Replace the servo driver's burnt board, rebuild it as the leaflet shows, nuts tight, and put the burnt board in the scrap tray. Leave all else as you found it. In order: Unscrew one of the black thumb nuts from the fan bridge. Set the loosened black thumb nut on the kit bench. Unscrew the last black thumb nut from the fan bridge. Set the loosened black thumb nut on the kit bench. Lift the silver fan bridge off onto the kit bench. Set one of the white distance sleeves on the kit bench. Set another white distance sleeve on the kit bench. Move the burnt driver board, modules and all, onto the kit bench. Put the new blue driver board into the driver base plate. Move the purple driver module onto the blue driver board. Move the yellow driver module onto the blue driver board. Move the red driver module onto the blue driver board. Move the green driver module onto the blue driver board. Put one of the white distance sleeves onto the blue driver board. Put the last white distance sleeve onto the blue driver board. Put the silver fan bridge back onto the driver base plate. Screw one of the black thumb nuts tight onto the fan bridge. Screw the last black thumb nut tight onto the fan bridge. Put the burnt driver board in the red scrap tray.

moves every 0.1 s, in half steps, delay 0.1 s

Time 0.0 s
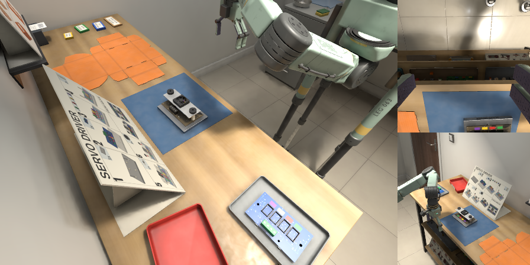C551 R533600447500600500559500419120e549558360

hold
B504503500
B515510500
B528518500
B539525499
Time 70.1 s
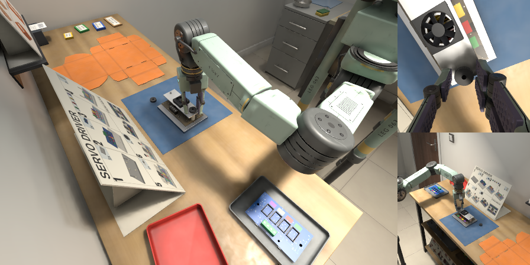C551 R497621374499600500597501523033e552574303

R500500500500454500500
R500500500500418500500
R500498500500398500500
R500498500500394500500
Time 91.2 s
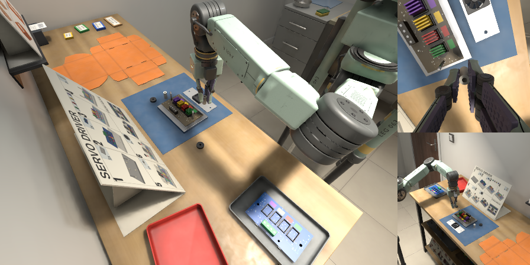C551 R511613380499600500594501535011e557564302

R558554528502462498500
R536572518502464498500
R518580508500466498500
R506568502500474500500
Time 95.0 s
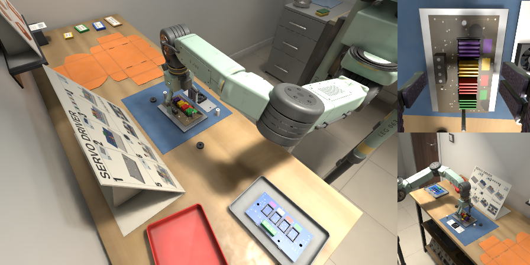C551 R486631386500600500577500564097e543571315

R502514500
hold
hold
R500500500500500500480
hold
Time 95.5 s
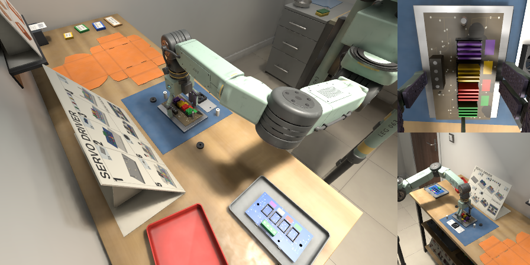C551 R486633386500600500577500564097e543571315

hold
hold
hold
hold
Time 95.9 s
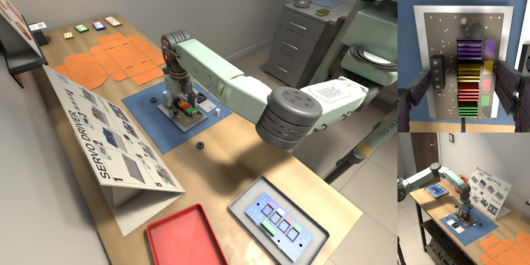C551 R486633386500600500577500564086e543571315

hold
hold
hold
hold
R500484500
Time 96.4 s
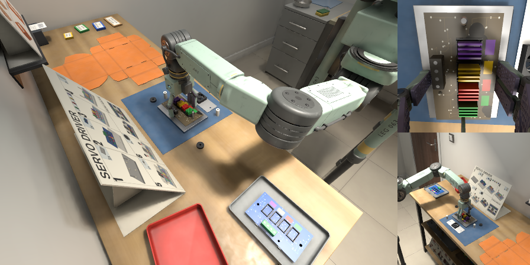C551 R486633386500600500577500564085e543571315

R500470500
R500462500
R500460500
R500460500
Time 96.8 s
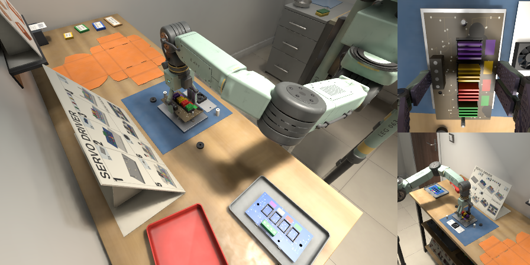C551 R487627386500600500577500564085e543569315

R502462500
R512464490
R526468476e522488476
R548478460e538492454
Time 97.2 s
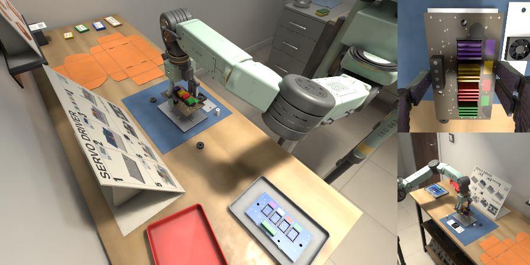C551 R489618384500600500577500564085e547564313

R564488446e552494440
R572494438e562496436
R574498436e568500436
R576500434e574502438
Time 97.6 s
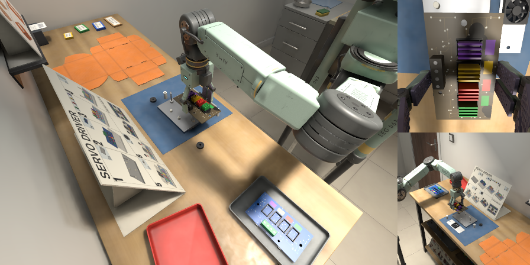C551 R502616373499600500577500564085e556563303

R576500436e576506442
R576508436
R572520440
R560544448
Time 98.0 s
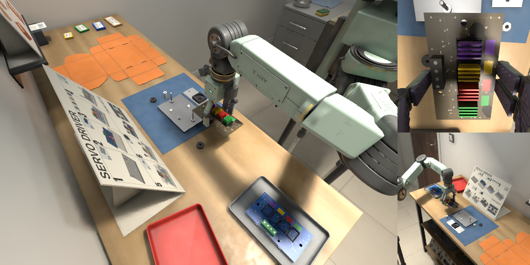C551 R521618357499600500577500564085e578566287

R542568464
R524578480
R510574492
R502558498
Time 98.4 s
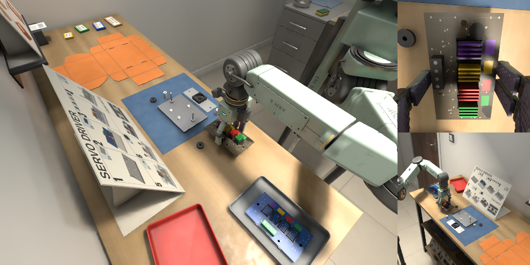C551 R527632352500600500577500564085e585572282

R500540500
R500520500
hold
R500500500
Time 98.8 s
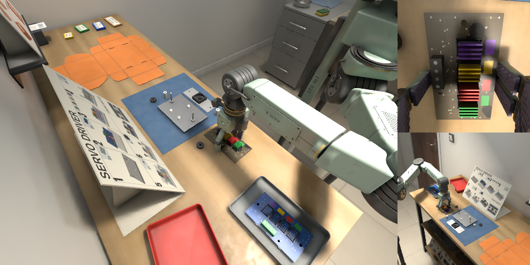C551 R527639352500600500577500564085e584576282

hold
R500500500500500500511
hold
hold
hold
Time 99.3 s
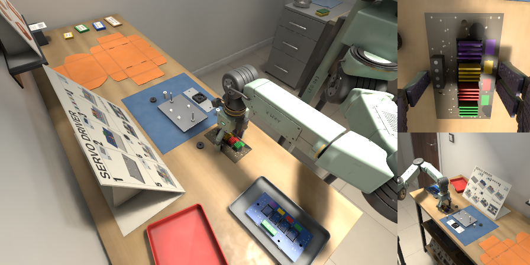C551 R527639352500600500577500564094e584576282

hold
hold
R500490500
R500476498
R504452488
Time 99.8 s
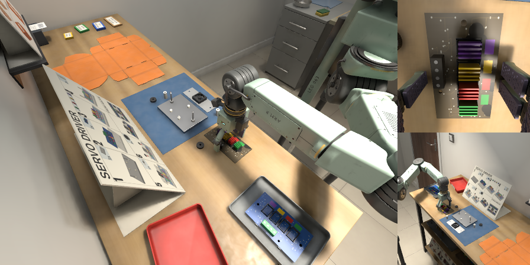C551 R527638352500600500577500564096e585575282

R512434472
R522440444
R530464420
R534484404
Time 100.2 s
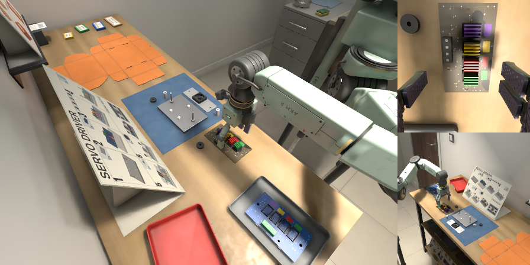C551 R530627345500600500577500564096e592571280

R536496404e592528482
R536500402
R536500402
R536500400
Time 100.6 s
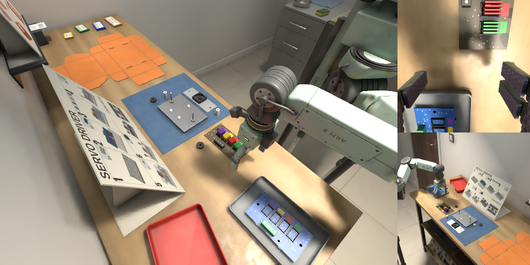C551 R537625324500600501577500564096e613577276

R536502402e584486510
R538502400e582482514
R536500402e566500512
R532506412
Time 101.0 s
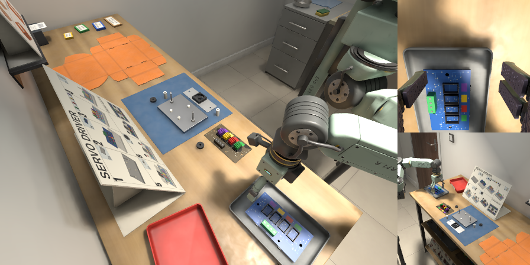C551 R546625303500600501577500564096e632577278

R528512422
R520518446
R512522466
R504516486
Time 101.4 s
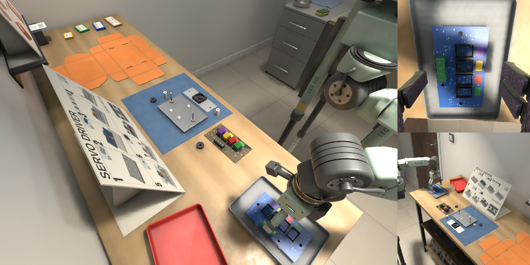C551 R552628285500600501577500564096e642581279

hold
hold
R500516498
R500534498
